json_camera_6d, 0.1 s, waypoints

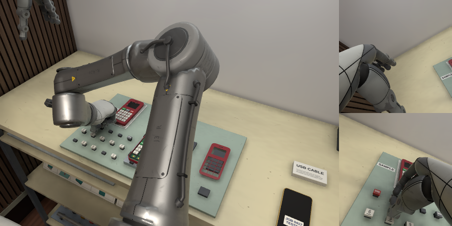R -224 41 877, -14 59 79, 55 -62 56, 0, tips 18 41 122, 19 61 124, 7 47 75, -11 44 67. L -357 -238 741, -2 76 65, -32 61 -73, 104, tips 9 10 133, 25 -112 135, 7 -113 135, -11 -113 131. Camera 628, 2 -76 -65
{"right": {"position": [-0.224, 0.041, 0.877], "rotation": [-0.820, -0.518, 0.243, 0.555, -0.618, 0.557], "gripper": 0.000, "thumb": [0.018, 0.041, 0.122], "index": [0.019, 0.061, 0.124], "middle": [0.007, 0.047, 0.075], "ring": [-0.011, 0.044, 0.067]}, "left": {"position": [-0.357, -0.238, 0.741], "rotation": [0.948, 0.220, -0.231, -0.318, 0.607, -0.728], "gripper": 0.104, "thumb": [0.009, 0.010, 0.133], "index": [0.025, -0.112, 0.135], "middle": [0.007, -0.113, 0.135], "ring": [-0.011, -0.113, 0.131]}}

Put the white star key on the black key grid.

{"right": {"position": [-0.224, 0.035, 0.872], "rotation": [-0.820, -0.518, 0.243, 0.554, -0.616, 0.560], "gripper": 0.000, "thumb": [0.018, 0.044, 0.121], "index": [0.020, 0.058, 0.122], "middle": [0.007, 0.047, 0.076], "ring": [-0.011, 0.044, 0.066]}, "left": {"position": [-0.357, -0.238, 0.741], "rotation": [0.948, 0.220, -0.230, -0.318, 0.608, -0.727], "gripper": 0.104, "thumb": [0.009, 0.010, 0.133], "index": [0.025, -0.112, 0.135], "middle": [0.007, -0.113, 0.135], "ring": [-0.011, -0.113, 0.131]}}
